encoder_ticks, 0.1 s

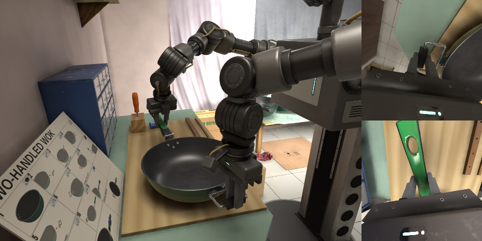R joints 110 -7 -131 58 -77 28 43, 644 -137 128, 8 -29 -95, -96 -27 1, 29. L joints 116 41 -124 105 -69 14 -13, 516 331 104, 0 0 -100, 27 -96 0, 19. Torso joints 599. Base. Camera 699 729 475, -15 -92 -36, -98 18 -5
3298,1967,552,2703,1171,2363,2534,29,3363,2515,641,3244,1260,2211,1897,19,599,0,0,2048

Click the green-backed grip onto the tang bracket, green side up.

3294,1956,553,2697,1168,2364,2540,0,3362,2515,640,3243,1261,2211,1894,0,599,0,0,2048
